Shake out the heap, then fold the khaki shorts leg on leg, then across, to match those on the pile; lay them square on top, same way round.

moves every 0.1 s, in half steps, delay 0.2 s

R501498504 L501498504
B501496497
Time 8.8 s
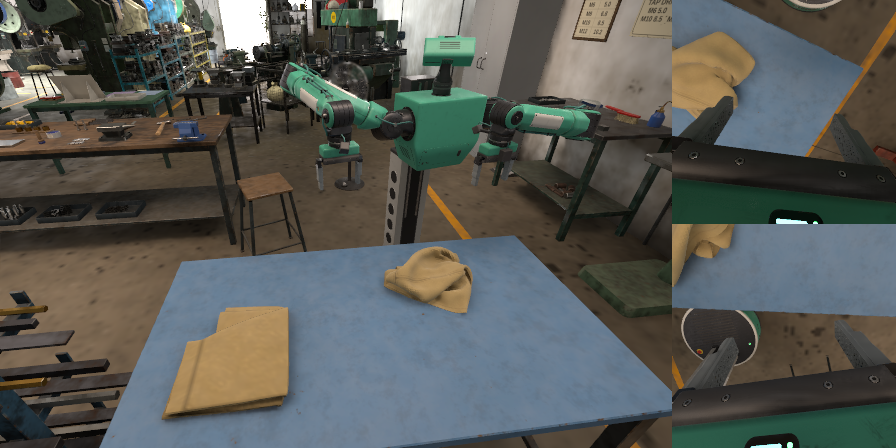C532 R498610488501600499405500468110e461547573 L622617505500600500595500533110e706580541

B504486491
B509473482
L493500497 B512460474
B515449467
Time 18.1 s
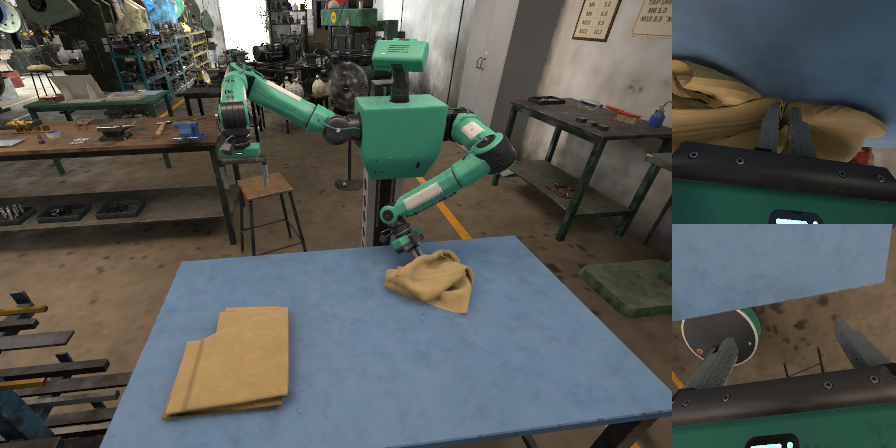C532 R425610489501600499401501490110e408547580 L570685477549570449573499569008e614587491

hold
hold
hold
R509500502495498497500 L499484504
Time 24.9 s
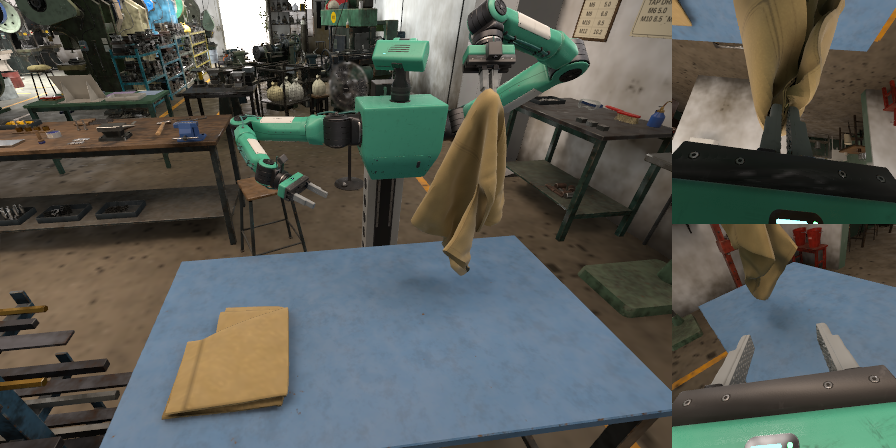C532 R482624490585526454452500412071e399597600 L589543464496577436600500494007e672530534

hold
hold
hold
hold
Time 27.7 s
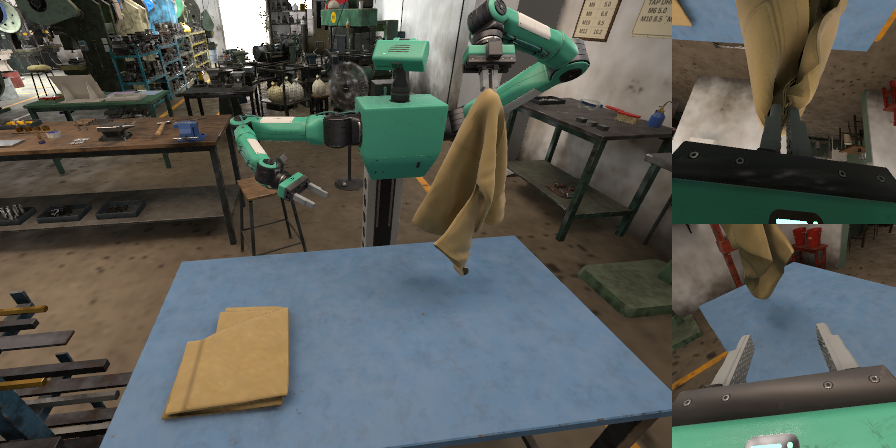C532 R482624490585526454452500412071e399597600 L589543464496577436600500494007e672530534

hold
hold
hold
hold
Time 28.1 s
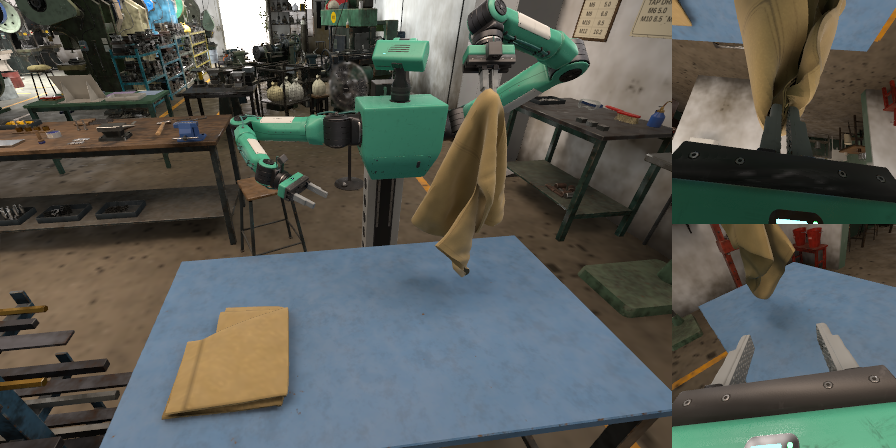C532 R482624490585526454452500412071e399597600 L589543464496577436600500494007e672530534

hold
hold
hold
hold
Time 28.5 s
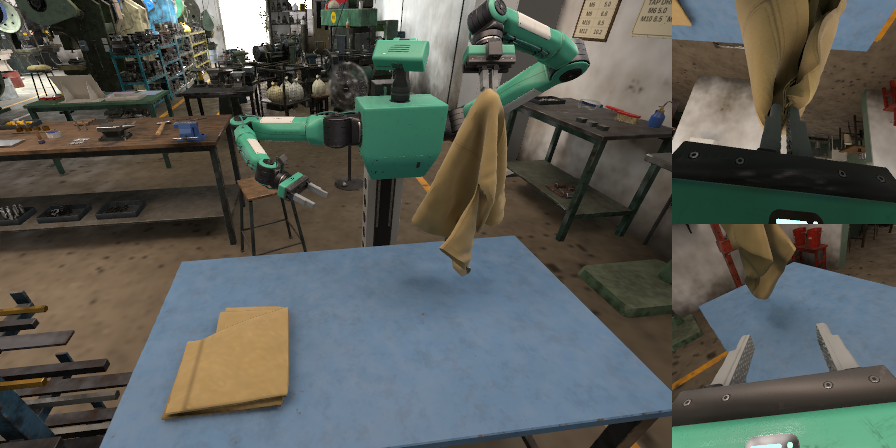C532 R482624490585526454452500412071e399597600 L589543464496577436600500494007e672530534

hold
hold
hold
hold
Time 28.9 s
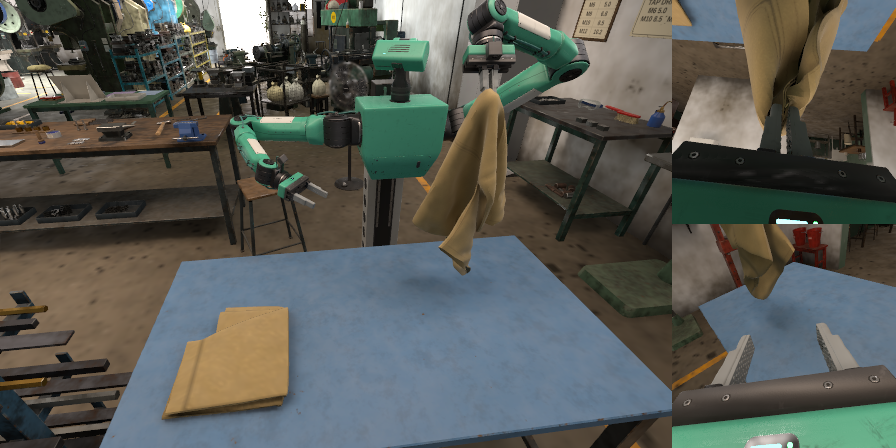C532 R482624490585526454452500412071e399597600 L589543464496577436600500494007e672530534

hold
hold
hold
hold
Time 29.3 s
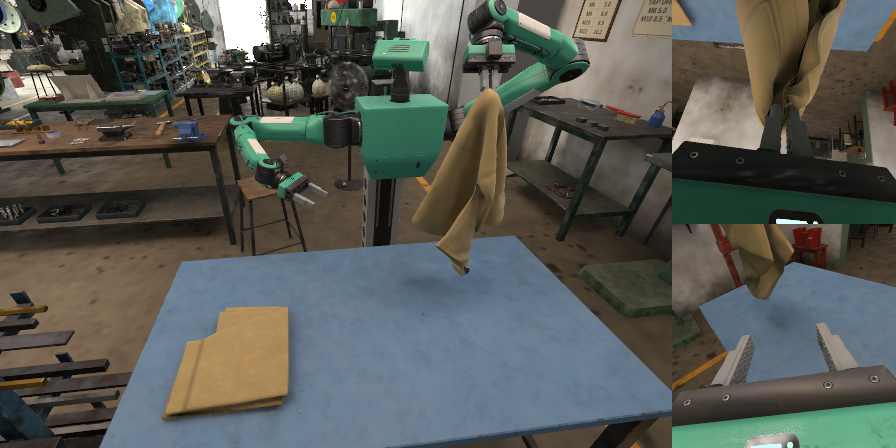C532 R482624490585526454452500412071e399597600 L589543464496577436600500494007e672530534

hold
hold
hold
hold
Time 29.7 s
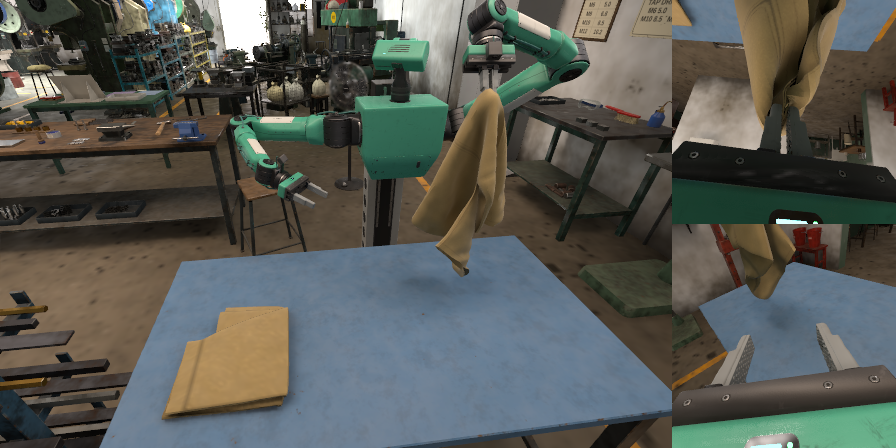C532 R482624490585526454452500412071e399597600 L589543464496577436600500494007e672530534

hold
hold
hold
hold
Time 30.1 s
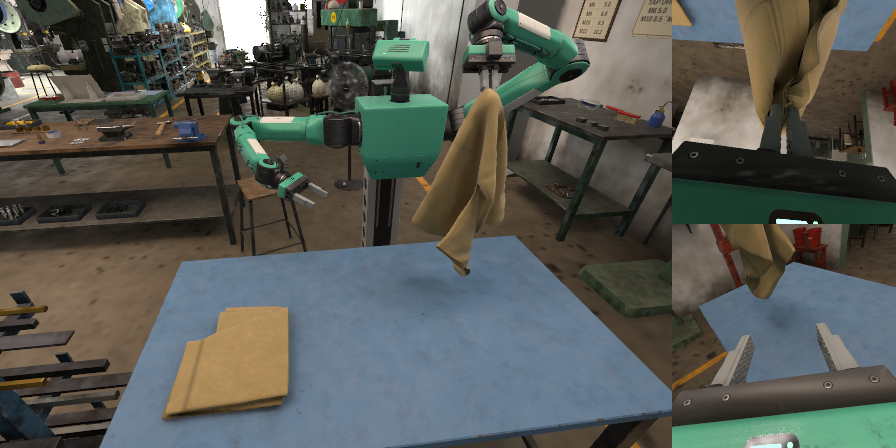C532 R482624490585526454452500412071e399597600 L589543464496577436600500494007e672530534

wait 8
R506498501 L500498500499496504500
R513500495500502498497e498512488 L497498496499490508500
R521502490498504498500e497516482 L492500491502484512500
R524500487498506498500e495512483 L490502490503480516500
R526500487498506498500e496514478 L488502488503478518500
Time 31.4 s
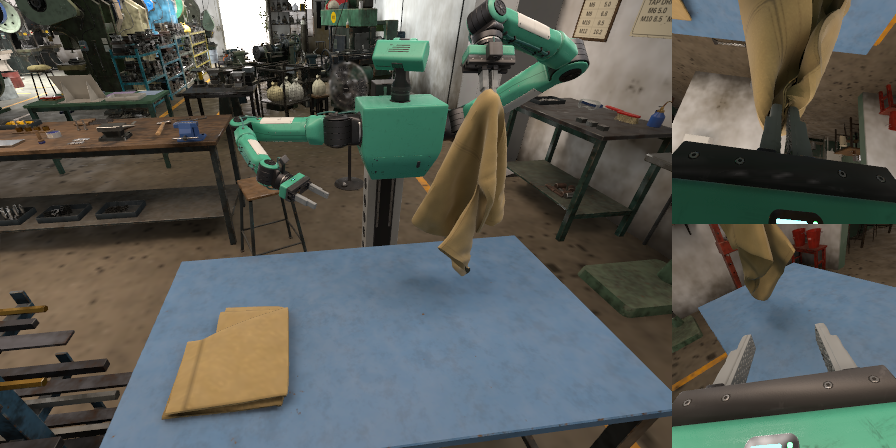C532 R484625489584525452451500413068e398599599 L588543462497577437600505501007e671529533

R528500487497506496500e496516476 L490502488504476520500
R528500487497506496500 L490502490504476520500
R526502489498506498497 L490502490503476518500
R526500487498508498500 L490500488505476517500
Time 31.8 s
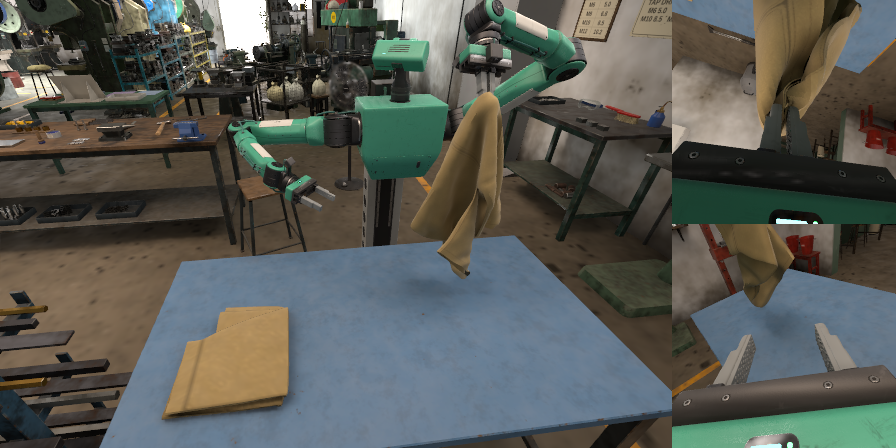C532 R489625485583522448447500415068e398602594 L585545459497579439597518518007e667529531

R526500487498508498500 L490500488506476519500
R526500487497506496500 L490502488504476520500
R526502487497506496500 L490502488503476518500
R528500487498506498500 L490502490503476518500
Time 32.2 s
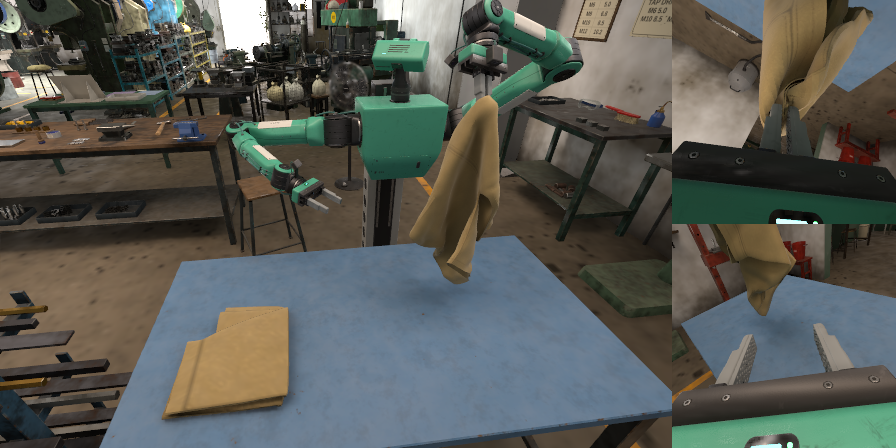C532 R494626482580520444443499418065e397601588 L582545456497581442589528535007e664529528

R526500487498506498497e498506466 L490500490503476518500
R526500489498506498500e500514467 L490500488503476518500
R526500487497506496500e500512465 L490500488504476520500
R526500487497506496500e501506461 L488502488504476520500
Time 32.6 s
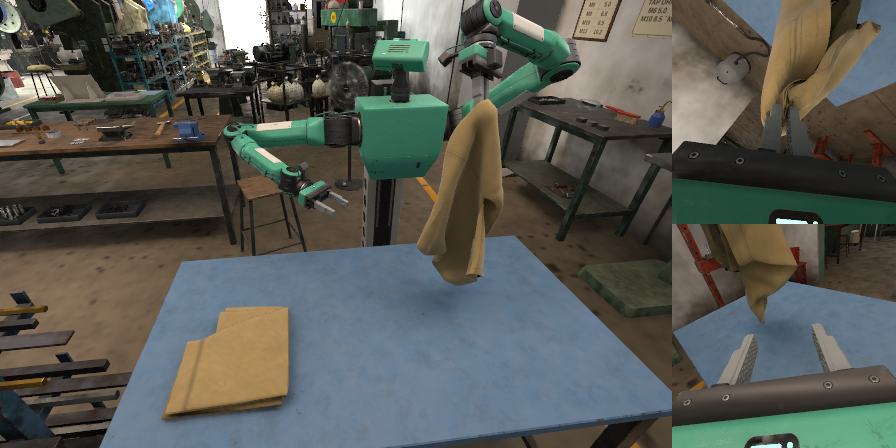C532 R500627479578518440440499420062e396602581 L580546453497583444578537551007e660528526

R524500487498506498497 L490502490503478518500
R521500492498506498500 L492502491503482514500
R517502493 L495498493502484512500
R513500494498504500500 L495498495502486510500
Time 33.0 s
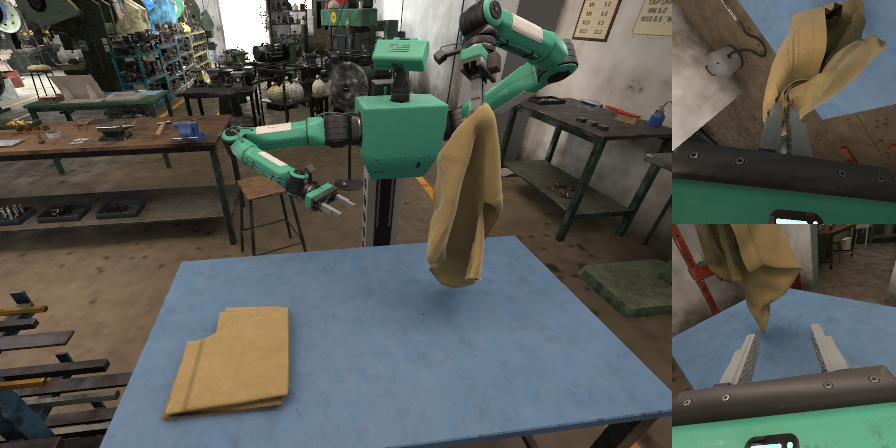C532 R504627476576515437436499423059e397603574 L577547450496584446564544563007e657529524

R515498493498504500500 L493498495502486512500
R523500492497504496500e503460449 L492500491503482514500e487500494
R526500489497506496497 L490500490503478518500
R531498490497506494500 L488498488503476518500
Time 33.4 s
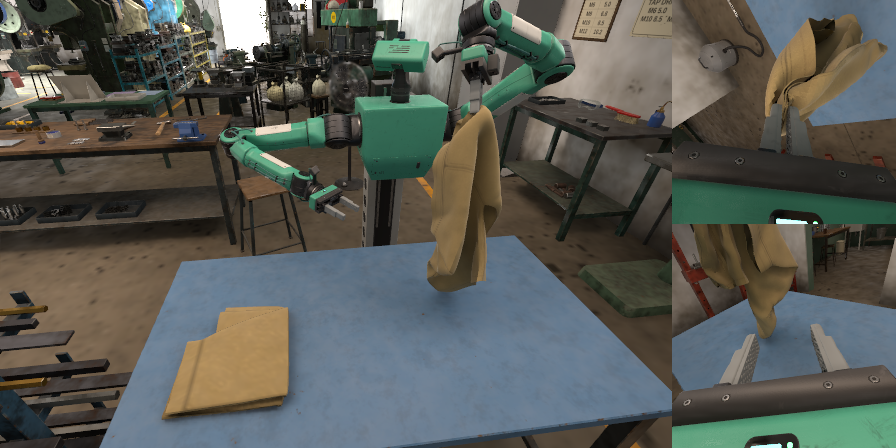C532 R507628473574515434434499425059e397601568 L575548448495585448552547571007e654530523

R533500490497506496500 L490504488503476518500
R526500487498506498500e513472437 L490502488503476518500
R526500487498506498500e515480440 L488500490503476518500
R526502489497506496500e516488442 L488502490503476518500
